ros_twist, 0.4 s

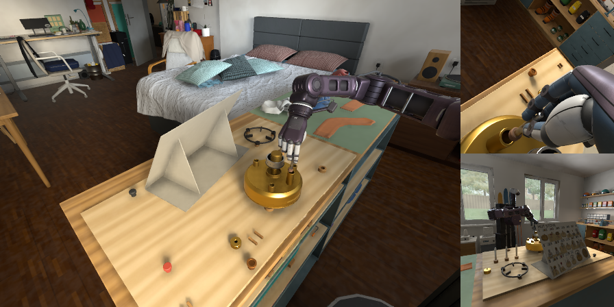R 469 -174 190, -3 2 -100, 26 97 1, 0, tips 12 36 104, 20 48 106, 5 41 104, -9 35 51, -18 34 46. Base. Camera 518 374 573, 20 -79 -58, -97 -24 -1

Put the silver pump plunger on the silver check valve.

twist: {linear: {x: -0.002, y: -0.005, z: -0.021}, angular: {x: 0.10, y: 0.10, z: 0.00}}
gripper: {position: 0.000}
thumb: {thumb_x: 0.000, thumb_y: 0.000, thumb_z: 0.000}
index: {index_x: 0.000, index_y: 0.000, index_z: 0.000}
middle: {middle_x: 0.000, middle_y: 0.000, middle_z: 0.000}
ring: {ring_x: 0.000, ring_y: 0.000, ring_z: 0.000}
little: {little_x: 0.000, little_y: 0.000, little_z: 0.000}
cmd_vel: {linear: {x: 0.000, y: 0.000}, angular: {z: 0.000}}
